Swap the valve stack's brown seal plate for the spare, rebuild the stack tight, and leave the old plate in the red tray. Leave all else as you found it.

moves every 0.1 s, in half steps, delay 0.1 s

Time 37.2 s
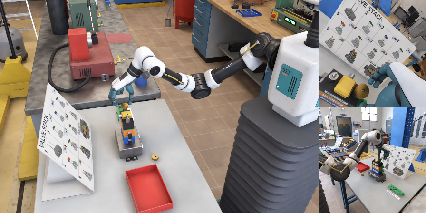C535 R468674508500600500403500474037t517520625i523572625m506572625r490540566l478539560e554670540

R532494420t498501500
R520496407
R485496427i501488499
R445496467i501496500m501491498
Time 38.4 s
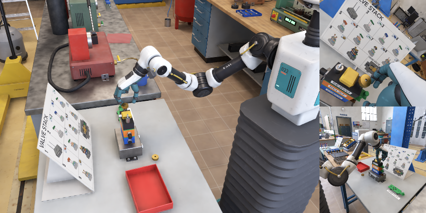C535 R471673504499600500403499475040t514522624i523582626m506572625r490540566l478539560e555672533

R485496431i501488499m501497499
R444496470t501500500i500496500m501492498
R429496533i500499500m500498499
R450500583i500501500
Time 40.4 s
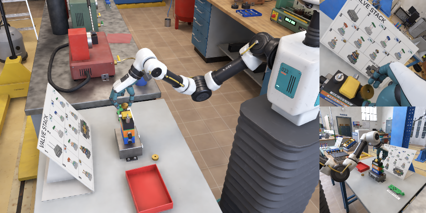C535 R467674501500600500403500474035t514522624i524572625m506572625r490540566l478539560e552671529

hold
hold
hold
hold
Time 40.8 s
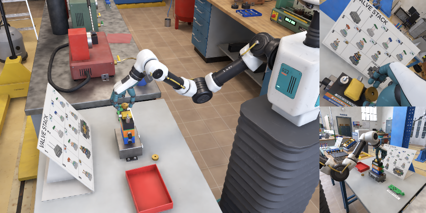C535 R467674500500600500404500474036t515521624i524572625m506572625r490540566l478539560e552671529

hold
R504496499
hold
hold
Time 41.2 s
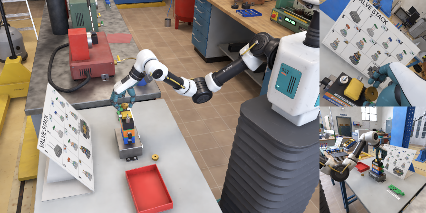C535 R467674500500600500404500474036t515521624i524572625m506572625r490540566l478539560e552671529

R503498501
hold
hold
Rt500505500i500495500m500496500
hold
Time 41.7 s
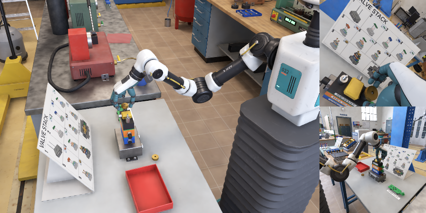C535 R467674500500600500404500474036t515521624i524572625m506572625r490540566l478539560e552671529

Rm500496500
Rt500499500i500495500m500496500
Rt501502500i500499500m500499500
Rt501507498i499498499m500499499r500500498l501500499
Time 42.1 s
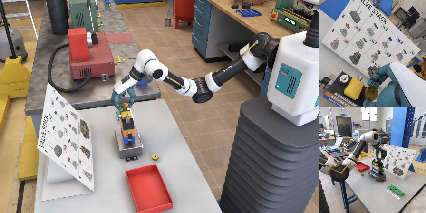C535 R467674500500600500404500474027t515524624i524566625m506567625r490540566l478539560e552671529

Rt501514497i499496499m500496499r500500497l501500497
Rt501516496i499494498m500494498
Rm500495499r500500497
Rr500500497l501500498
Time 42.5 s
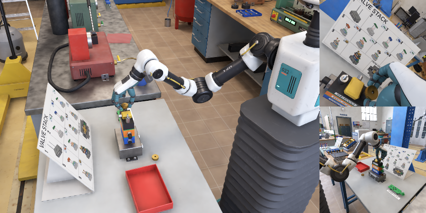C535 R467674500500600500404500474023t515527624i523565625m506565624r490540564l479539557e553671529

R501486497l501500498
R501472497r500500497l501500498
R501460497r500500497l500500498
R502454499
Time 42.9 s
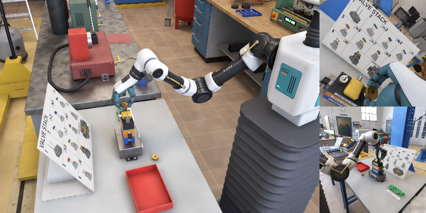C535 R467672500500600500404500474023t515527624i523565624m506565624r490540561l479539555e551670529

R502462499r500501497l500500498
R504476499
hold
Ri499494499m500495498r499501499l500501499
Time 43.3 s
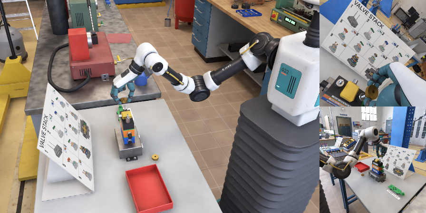C535 R467667500500600500404500474023t515528624i524565625m506565625r490541558l479540553e549668528

hold
R503496501
R504496516t501512497i499493498r500501499l500501499
R503498537
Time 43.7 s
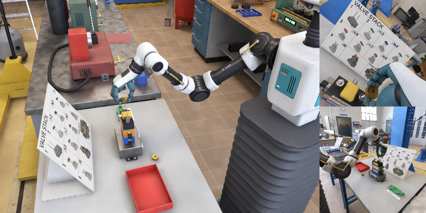C535 R467667500500600500404500474023t515528624i523565625m506565625r490541557l478541552e549668529

R504500567
R506508590
R506524600
R506544596
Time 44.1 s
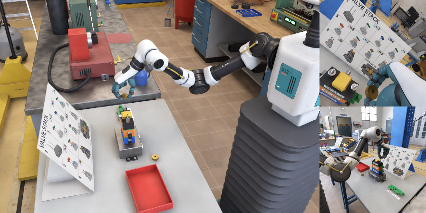C535 R468668513500600500404500474023t515528624i523565625m506565625r490542556l478541551e553663550

R505572571
R504594544
R502610516
R501614504
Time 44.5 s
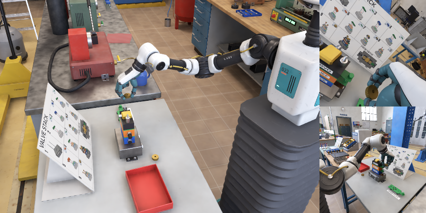C535 R468683526500600500404500474023t515528624i523565625m506565625r490542556l478541551e562661564

R501614497
R502614499
R502606499
R504596499
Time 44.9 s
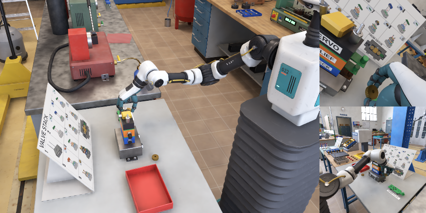C535 R468705526500600500404500474023t515528624i523565625m506565625r490542556l478541551e567671557

R504574499
R502552499
R502536499
R502526499
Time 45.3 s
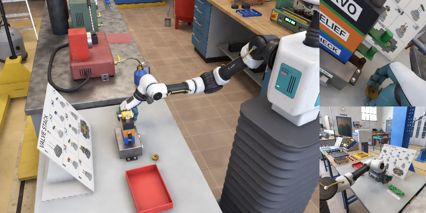C535 R468719526500600500404500474023t515528624i523565625m506565625r490542556l478541551e569675553

R502516499
hold
hold
Rt501509498i499495499r500501500
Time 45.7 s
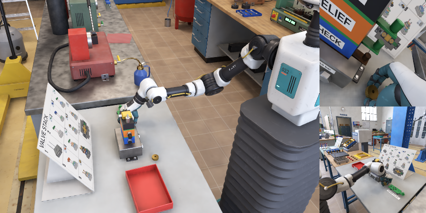C535 R468722526500600500404500474023t515528624i523565625m506565625r490542556l478541551e570676552

Rt500503500i500498500m500498500
Rt500499500i500501500m500501500r500499500
Rt500497500i500503500m500503500r500499500
R504500499t500495500i500504500m500505500
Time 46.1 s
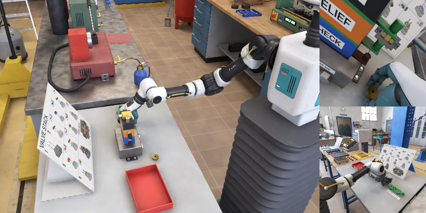C535 R468722526500600500404500474025t515527624i524567625m506567625r490542556l478541551e570676552

hold
Ri500503500m500502500
Rt500496500
Ri500502500
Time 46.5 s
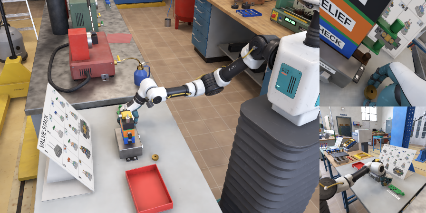C535 R468722526500600500404500474031t515524624i524570625m506570625r490541556l478541551e570676552

Rt500496500i500502500
R502496499
R502486499
R502474499
R501456497t500500501m500501500r500499502l500499501
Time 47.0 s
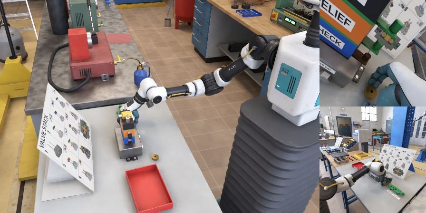C535 R468720526500600500404500474035t515520624i524572625m506570625r490541556l478541551e569675552

R501442497m500502500r500499503l500499503
R501418497t500501500r500499507l501497504
R499400498497498499500t500501500l501499505
R497398499488498496500r500500505
